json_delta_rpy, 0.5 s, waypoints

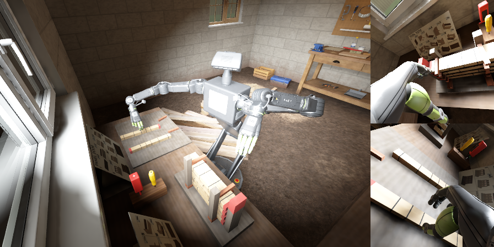R 521 -433 79, 1 0 -100, 25 97 1, 43, tips 15 18 125, 24 76 126, 6 76 125, -10 40 66, -21 39 59. L 387 382 361, -1 0 -100, -97 -26 0, 96, tips 15 12 123, 21 -106 124, 4 -106 125, -13 -107 122, -28 -104 102. Base. Camera 946 646 896, -52 -62 -59, -75 66 -3

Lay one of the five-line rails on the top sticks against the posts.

{"right": {"position": {"x": -1.9, "y": -3.9, "z": -42.3}, "rotation": {"roll": -0.1, "pitch": 0.0, "yaw": 0.0}, "thumb": {"thumb_x": 0.1, "thumb_y": -0.2, "thumb_z": 0.0}, "ring": {"ring_x": -0.1, "ring_y": -0.1, "ring_z": 0.0}, "little": {"little_x": 0.3, "little_y": 0.0, "little_z": 0.0}}, "left": {"position": {"x": -0.4, "y": 0.0, "z": 0.2}, "rotation": {"roll": -0.1, "pitch": 0.0, "yaw": 0.0}}, "base": {"forward": 0.0, "left": 0.1, "turn_left": 0.0}}
